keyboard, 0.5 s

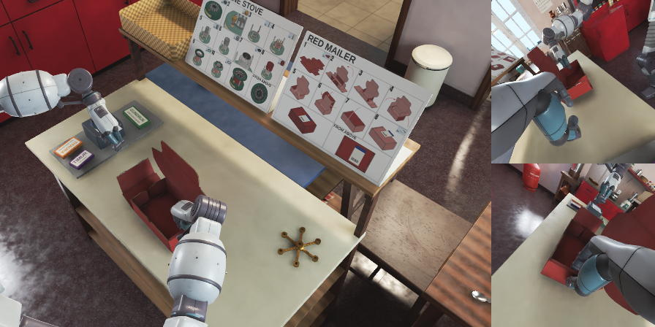R -194 1245 771, 0 100 0, -63 0 78, 0, tips 25 46 152, 28 70 154, 9 56 79. L -482 1171 1082, 9 99 -10, -71 14 69, 12, tips 24 -36 135, 25 -82 138, 9 -54 93. Base. Camera 1302, 0 76 65, 100 0 0

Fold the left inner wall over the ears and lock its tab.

L> z72 thumb -3 45 12 index -2 -42 9
